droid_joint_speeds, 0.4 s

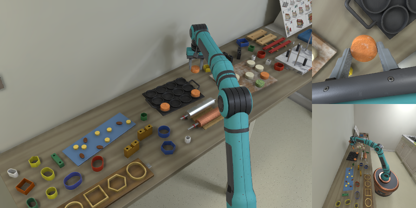R joints 52 29 65 0 86 8, 603 -694 96, 0 0 -100, 87 50 0, 49. Camera 79 742 1181, 35 -65 -67, -88 -48 0

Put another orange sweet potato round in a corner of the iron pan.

[-0.15, -0.01, 0.17, 0.01, -0.16, 0.54, 0.56]
